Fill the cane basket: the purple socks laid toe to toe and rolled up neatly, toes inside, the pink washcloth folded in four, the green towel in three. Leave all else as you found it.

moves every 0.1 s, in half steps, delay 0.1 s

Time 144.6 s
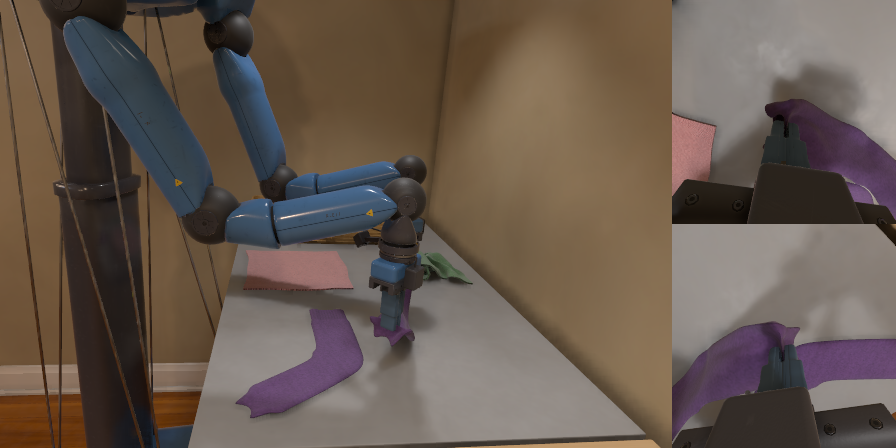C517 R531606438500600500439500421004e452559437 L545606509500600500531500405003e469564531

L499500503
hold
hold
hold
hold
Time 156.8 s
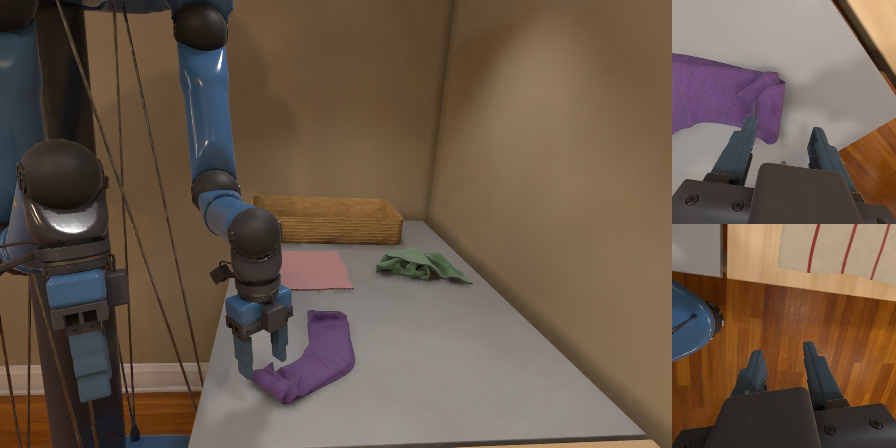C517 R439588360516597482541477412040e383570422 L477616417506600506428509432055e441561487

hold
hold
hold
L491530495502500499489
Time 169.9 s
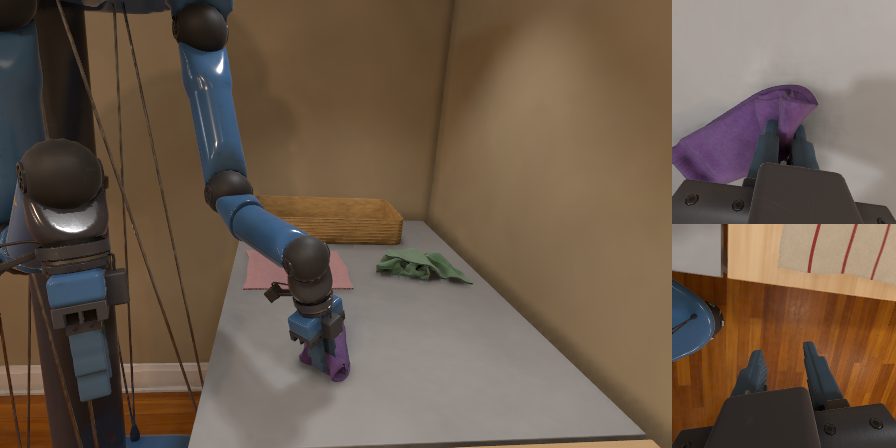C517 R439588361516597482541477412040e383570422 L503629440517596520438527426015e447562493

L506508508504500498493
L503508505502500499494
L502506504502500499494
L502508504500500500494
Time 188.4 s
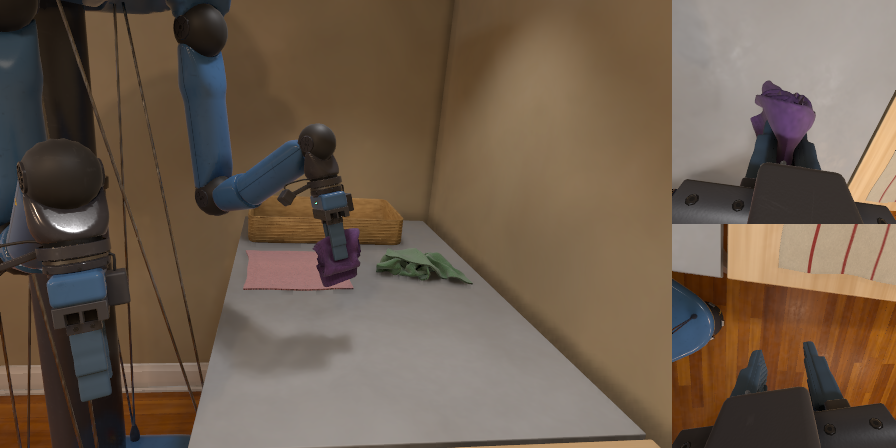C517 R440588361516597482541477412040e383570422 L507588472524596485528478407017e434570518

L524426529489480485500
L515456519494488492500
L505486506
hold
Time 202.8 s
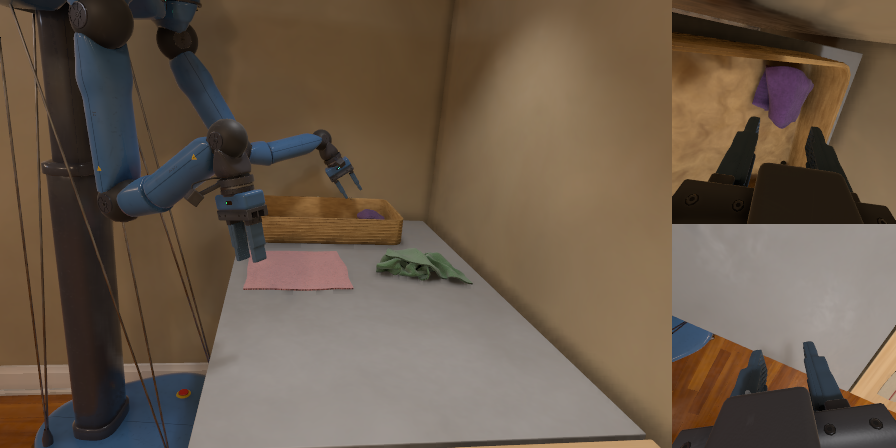C517 R464588463522597490573477435040e388570497 L523597677553585506584447509050e423559631

L479428497495502551500
L488454497497502532500
hold
hold
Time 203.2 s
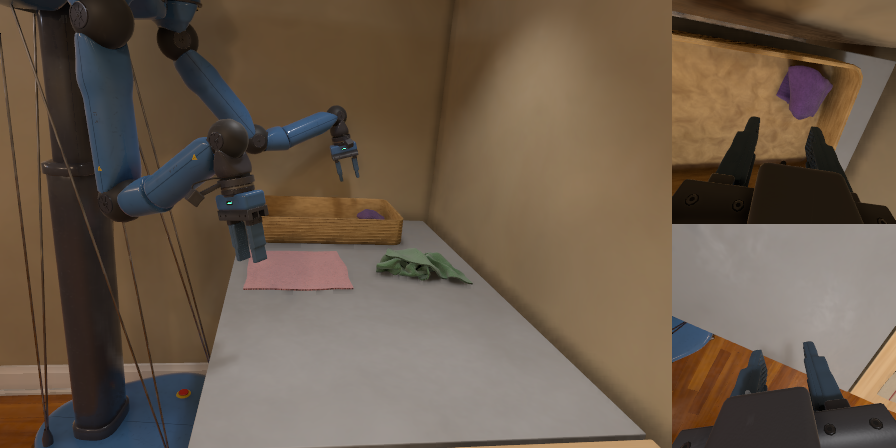C517 R465588463522597490573477436040e388570497 L519586677526596503596474510050e436550636

L502498499498500501500
hold
L500500500
R506500508500498500510 L498500490
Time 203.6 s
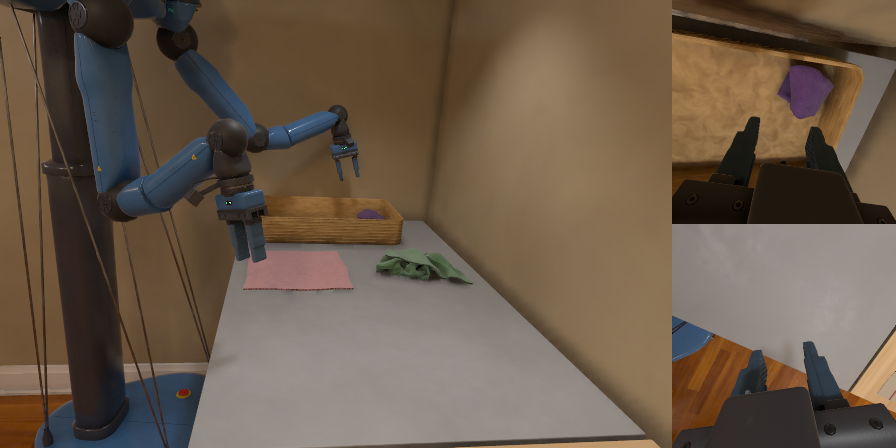C517 R464588463522597490573477436040e388570497 L519585677526597502596474511050e437549636

R528500538499490503500 L493500455499500503500
R549502568500482504500 L487502420501500506500
R558502579499478503500 L486504407501500506500
R561504580498476501500 L485506406499500507500
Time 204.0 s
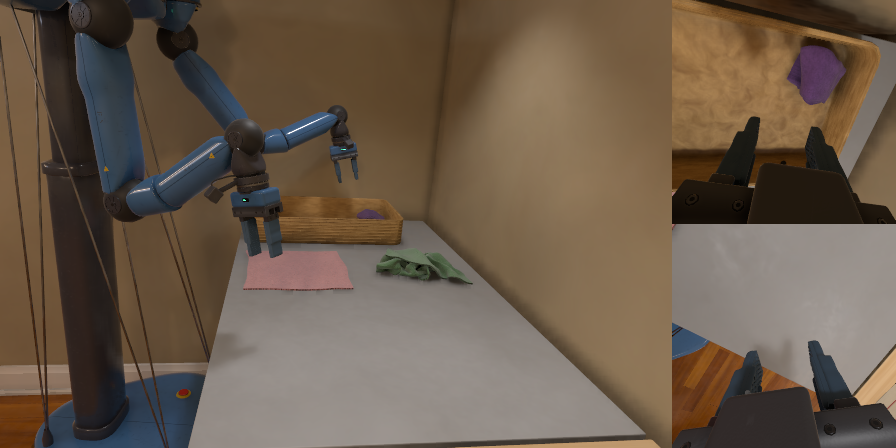C517 R472588473521598492579478443050e392570497 L517586665523597503597477510050e435552632

R560506582499476503500 L483508406497498508500
R560506582501474506500 L483512406497498508500
R559508581502474508500 L483514406500500509500
R557510582500472509500 L483516406500500509500
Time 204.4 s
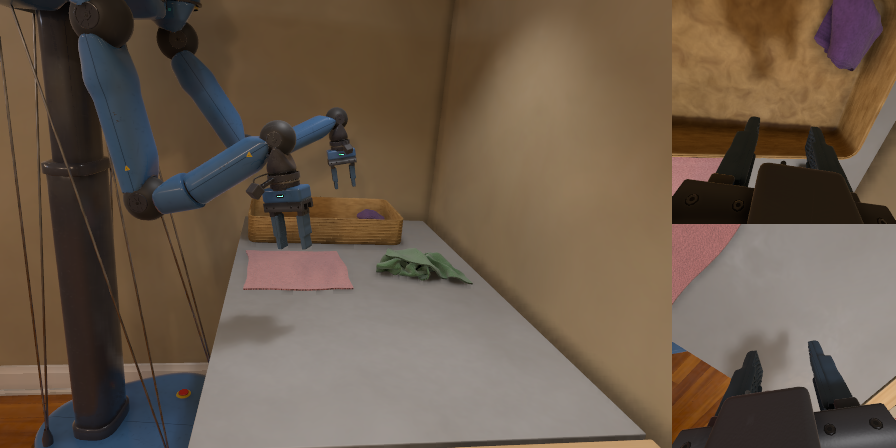C517 R483589489519598494588480457050e401569498 L514588647519598502598481512050e432557622

R557514582499472512500 L485518406498500510500
R556516580500470515500 L485520406498498510500
R556518580500468513500 L483524406498498510500
R556524578501468511500 L483530406498500510500
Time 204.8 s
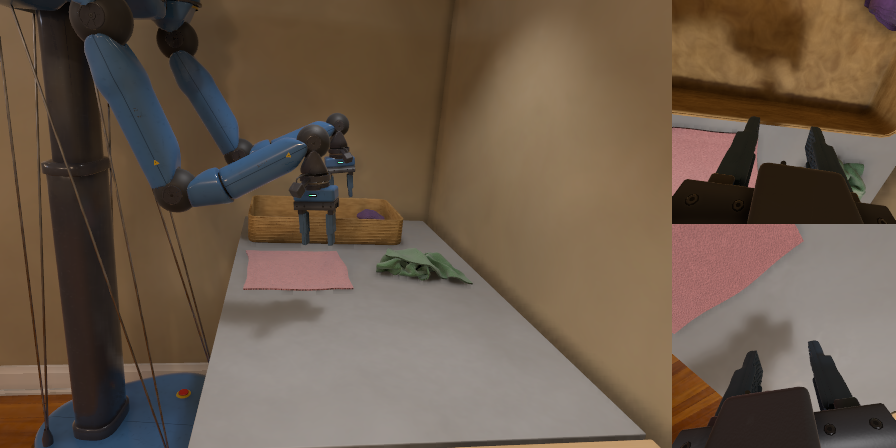C517 R498593509509600497597490479050e416564502 L510592623511599502599489513050e429559613

R552534575502472508500 L483540411497500508500
R549548568503474505500 L485552419497500508500
R540564559503476505500 L488566431499500507500
R534576550503480505500 L490576441498498505500
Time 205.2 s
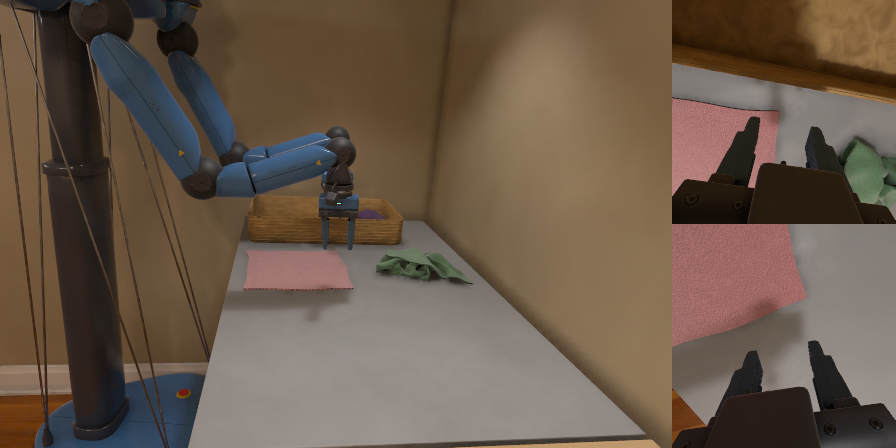C517 R509602525503600498600497500050e429558508 L507602605504600501599496513050e427561607

R531584543503482503500 L491582447498498505500
R527578534503484501500 L493576455500500504500
R515546517503490501500 L495544474
R504514505 L497512493
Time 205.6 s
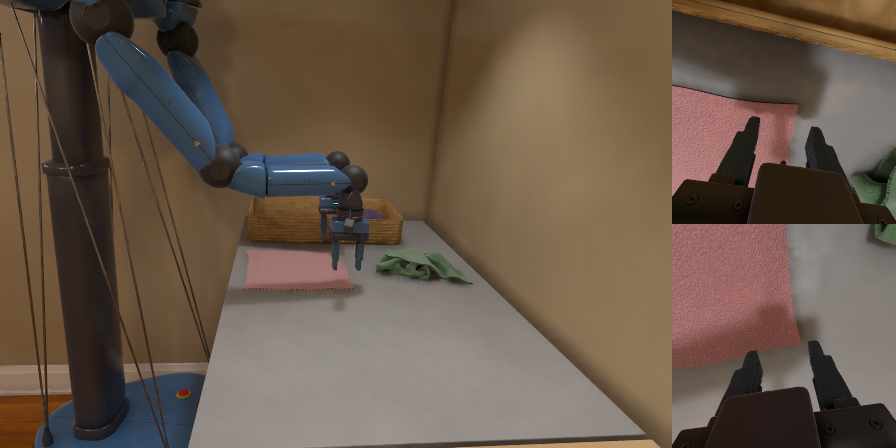C517 R515619533499600500599501513050e437552513 L505619594500600501599500513050e426561603

hold
R497500499499500498500 L498498501
L500498500498500501500
L500500500
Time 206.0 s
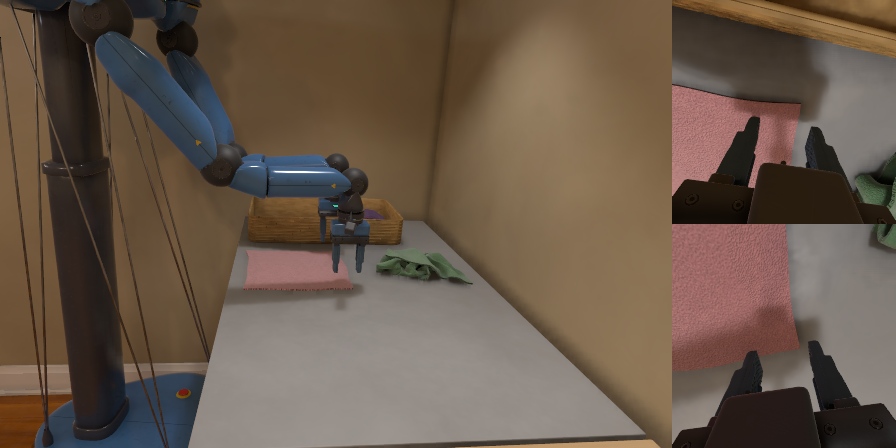C517 R515619533500600500599500514050e438551513 L505619594500600501599499514050e425561602

hold
hold
hold
R500498500
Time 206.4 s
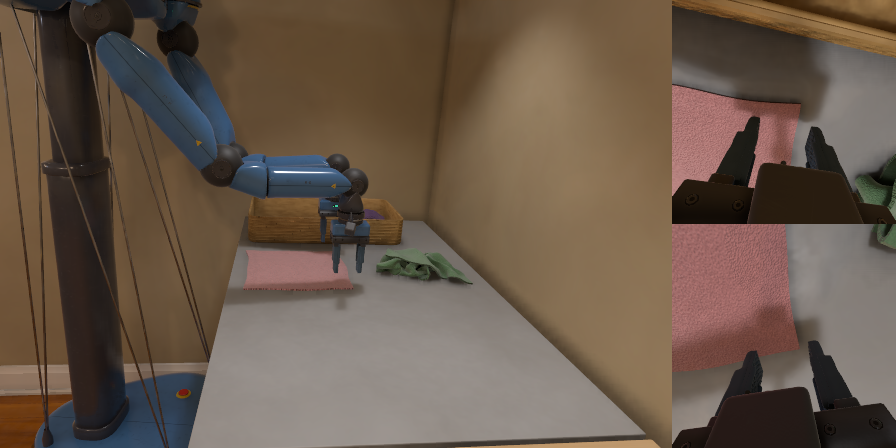C517 R515619533500600500599500514050e438551513 L505620594500600500599500514050e425561602

hold
R503500501
hold
hold
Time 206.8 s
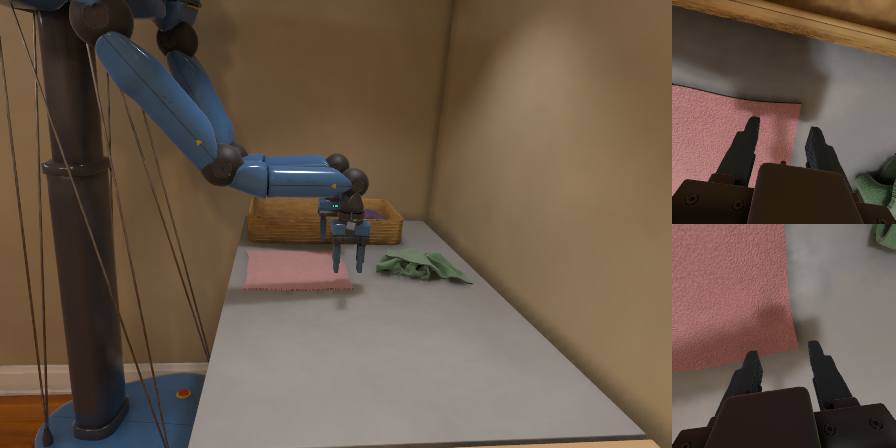C517 R515619533500600500599500514050e438551513 L505619594500600500599500514050e425561602

R498502501 L500502500
R497516499 L500516500
R497532499 L500530500
R500538500 L500538500
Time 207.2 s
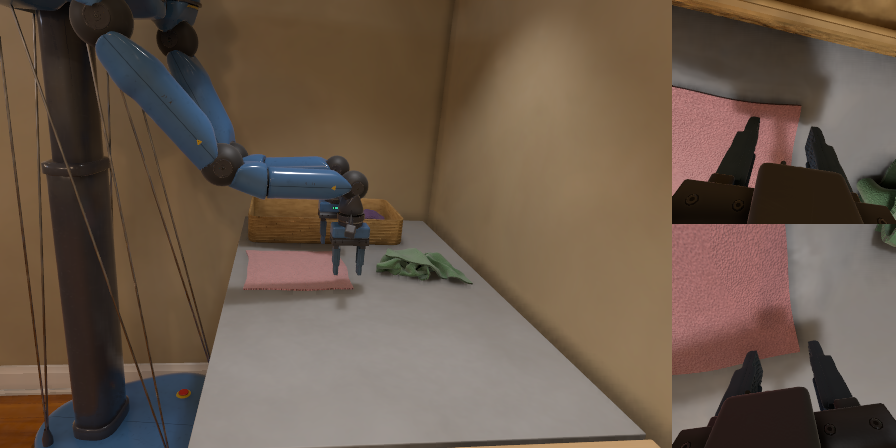C517 R515622533500600500599500514050e438551513 L505622594500600500599500514050e426561602

R499536503 L503538501
R496530502 L500532500
R496524500500500500485 L498522501500500500485
R491512500 L495512498
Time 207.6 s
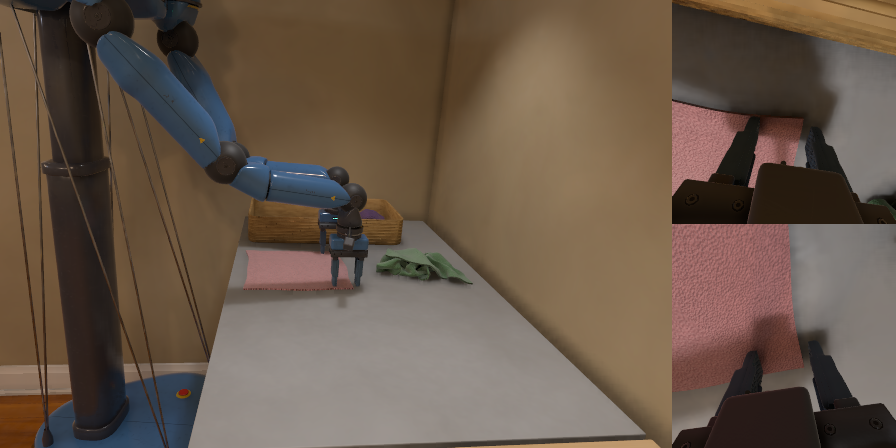C517 R515630534500600500599500514050e440549514 L505630594500600500599500514050e426561602

R487506500500500500474 L490506498500500500474
R483506497 L484506499
R483506497500500500460 L481506498500500500460
R483506497500500500490 L481506498501500497490
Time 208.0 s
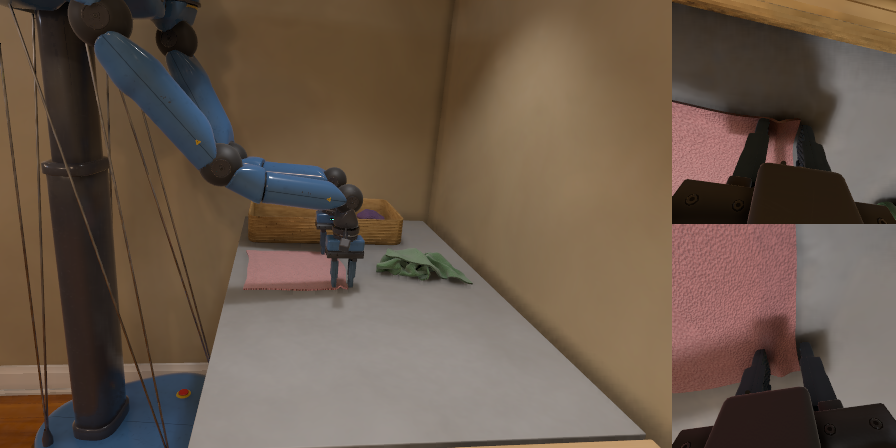C517 R512630533500600500599500514034e438551514 L503630593499600500599501513032e425561602

R481506498500500500490 L481506498501500497491
R488506497500500500495 L487506500500500500495
hold
L496506502501500502490
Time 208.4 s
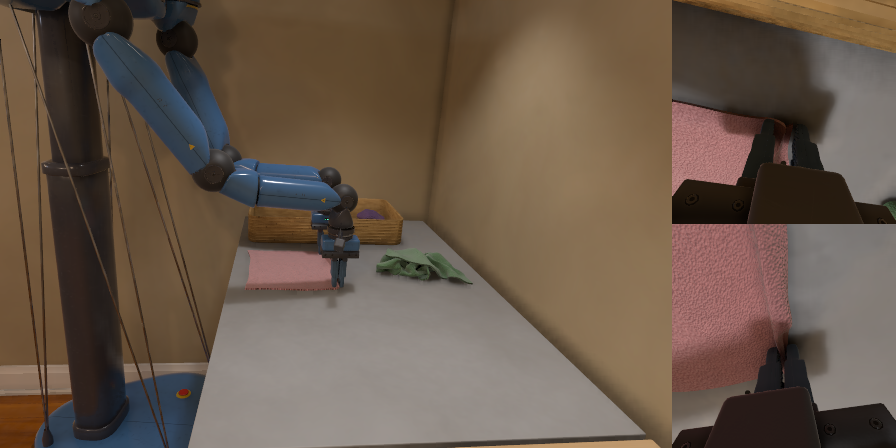C517 R509630533500600500599500514013e434554513 L500630593501600500599499514021e421563603

R497506499500500500495 L496506502501500502490
L500506500500500500495
R495502498 L496502502500500500495
R479478497 L479478498500500500494
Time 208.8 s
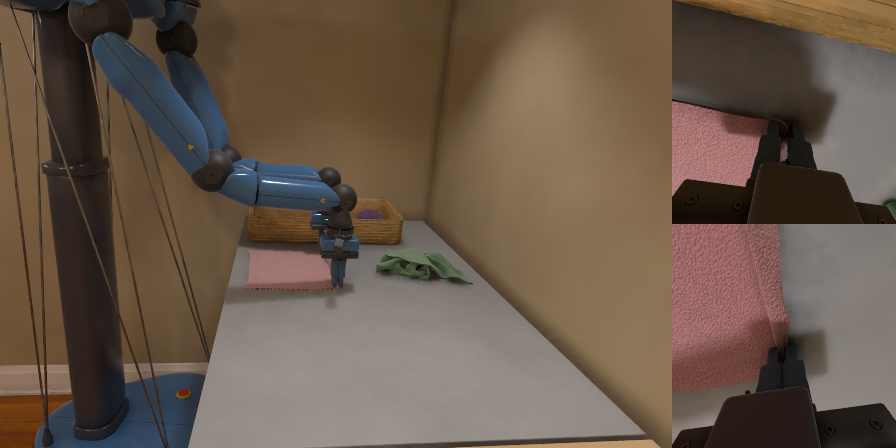C517 R509630533500600500599500514006e434554512 L500630593501600500599499514012e421563602

R463450495 L463450495500500500495
R453434493 L454432495
R453434493 L454434495
R471458494 L470460496501500502500
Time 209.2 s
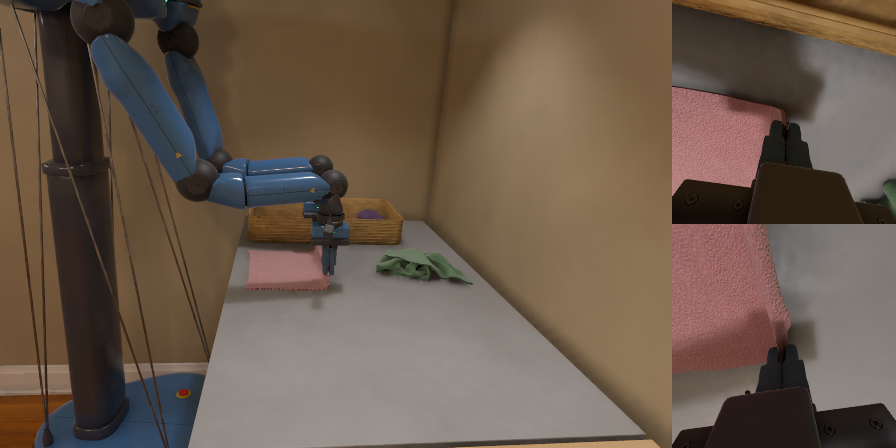C517 R501619532501600500599499514006e425560510 L492619592501600500599499514006e413566603

L488488499
hold
R503502501
hold
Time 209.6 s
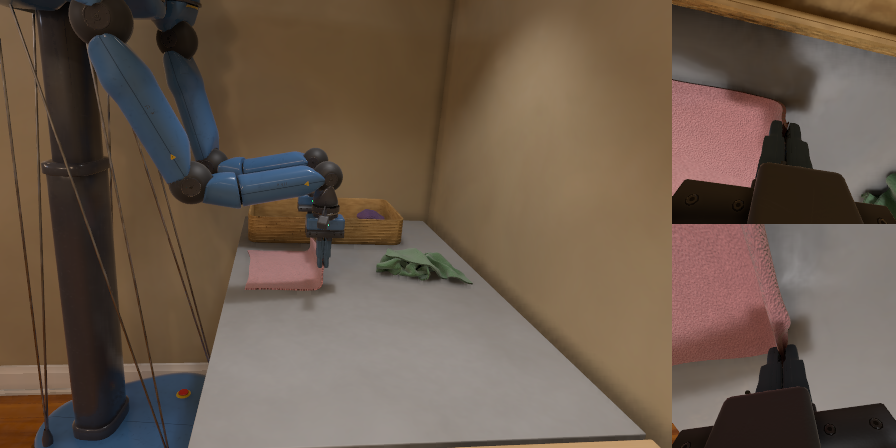C517 R499616531500600500599500514006e422561510 L489616591500600500599500514006e410567603

L498498501
R496496500
L498496501
L500498500
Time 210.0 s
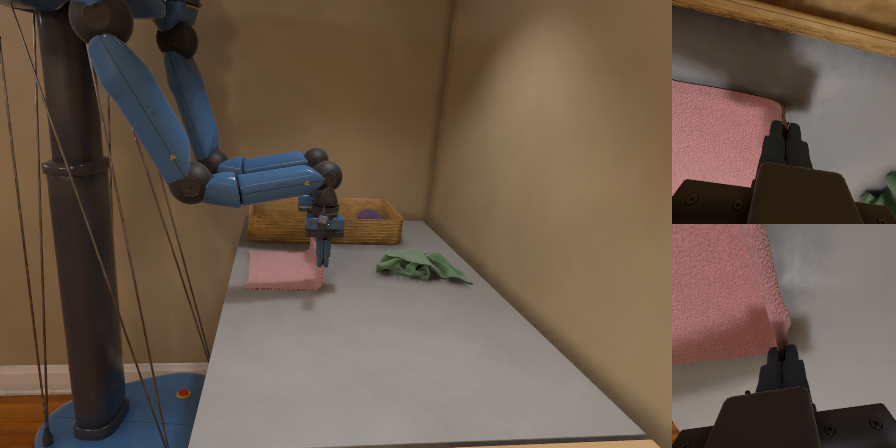C517 R498616531500600500599500514006e422561510 L489616591500600500599500514006e411567603

hold
R499500498
hold
R483492497500500491500 L484492499502500490500
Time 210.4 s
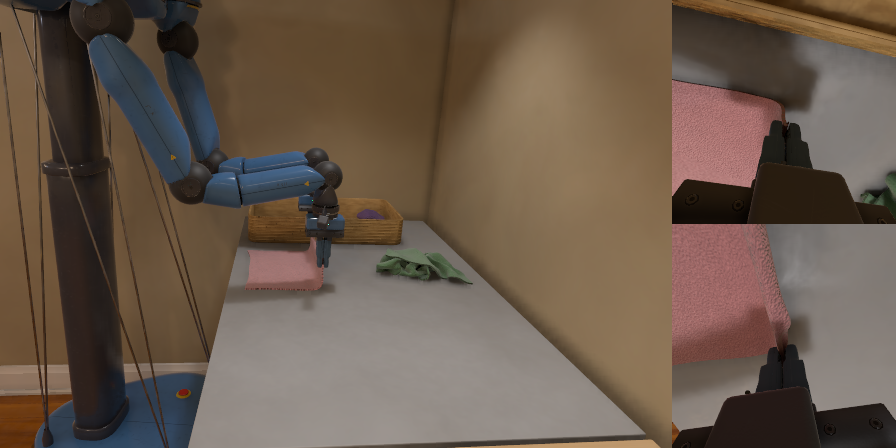C517 R499616531500600500599500514006e422561510 L490616591500600500599500514006e411567603

R457480493504500474500 L455478494504500474500
R436472490506500460500 L432472492505500463500
R426472488506500455500 L422474489506500455500
R427482490506500455500 L423482491508500455500
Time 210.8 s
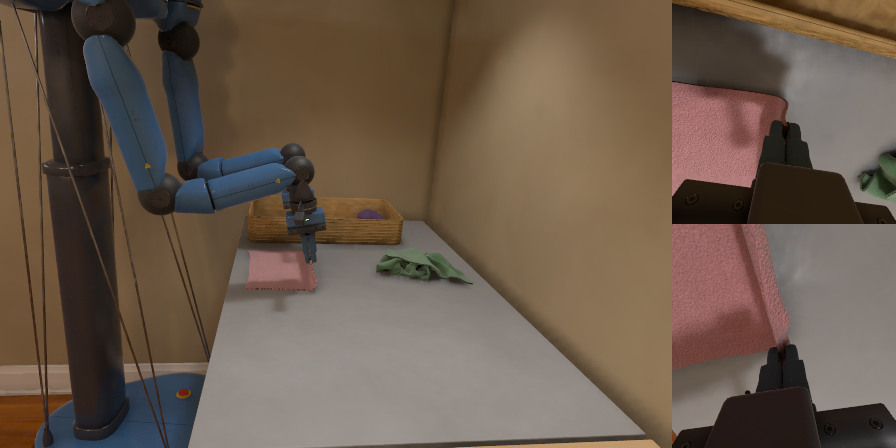C517 R491613530517599502598483513006e405568506 L482612590516599502598483514006e395570605

R431496490505500458500 L428494491506500460500
R436510490505500463500 L434510491505500463500
R439522491505500467500 L439524493505500467500
R441532492504500470500 L442534494504500470490
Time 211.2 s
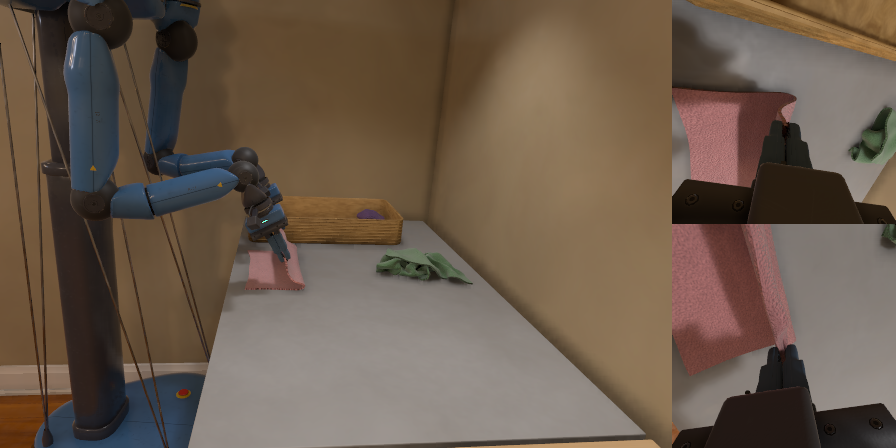C517 R474612528548587507587451512006e375570496 L464612588548587507586451512006e366568615

R446540492505500472500 L444542493505500472500
R450548492505500472500 L448550493504500474500
R456556491504500474500 L455556494504500474500
R469546495502498481521 L468546497502500479521
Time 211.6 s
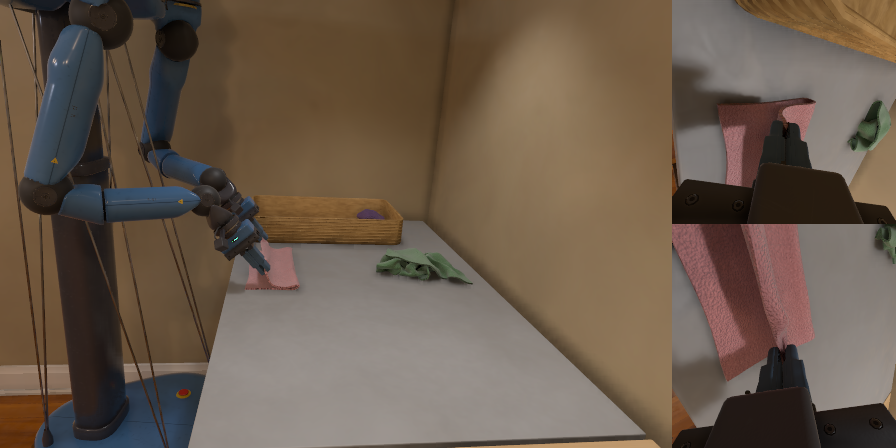C517 R462621526565575509574434510005e356565485 L452621586565575510575434511005e356562632

R486524498 L486524498
hold
hold
hold
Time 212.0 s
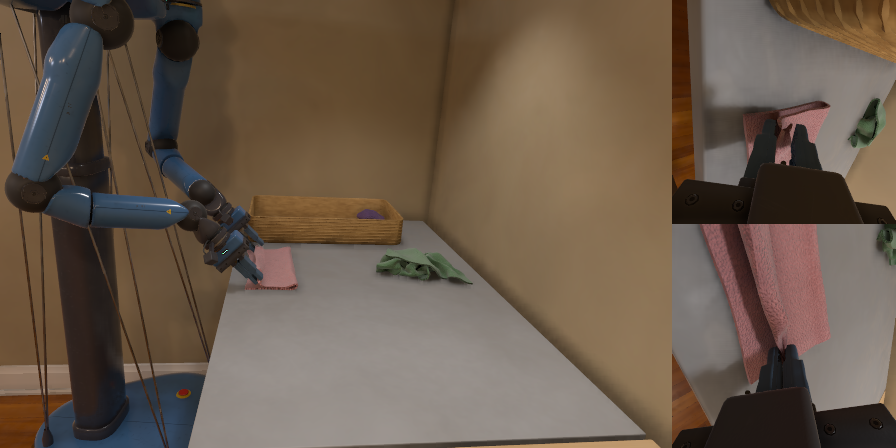C517 R459625525569571510570430510012e352563480 L449625586570571510570430510025e359560639

hold
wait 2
R500500500
hold
hold
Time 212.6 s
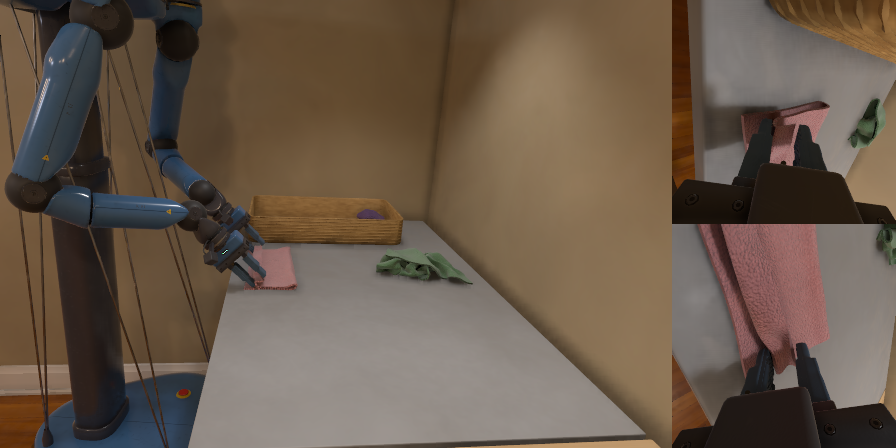C517 R459625525570571510570430510026e352563480 L449625586570571510570429510026e359560638

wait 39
R483492497500500504500 L484494499500500504500
R459480492499500516500 L457482493499500516500
R447470491498504525527 L446470492500506524500
R450466497501510530500 L454460495504512529500
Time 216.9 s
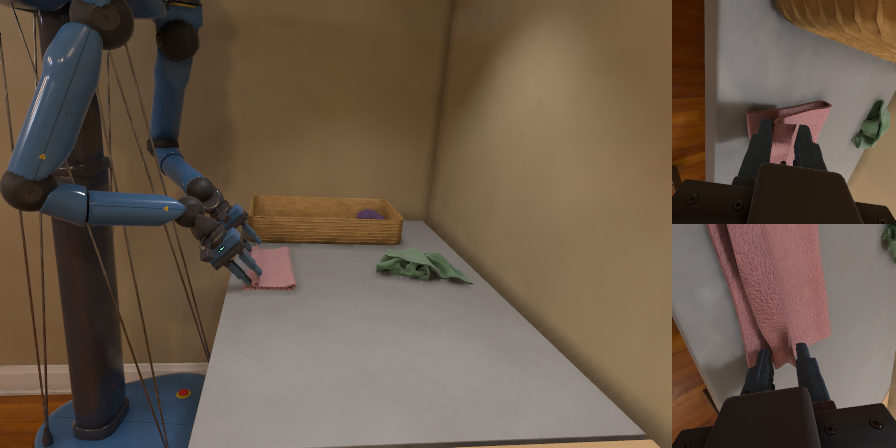C517 R455623525566575510574434510026e350561479 L445624585566574510574433511026e360560641

R467466509505522531500 L478450506512524525500
R487468524512534525500 L507444521522540519500
R500474538516542521500 L527442536527548512500
R507478548515542519500 L538444544528548509500
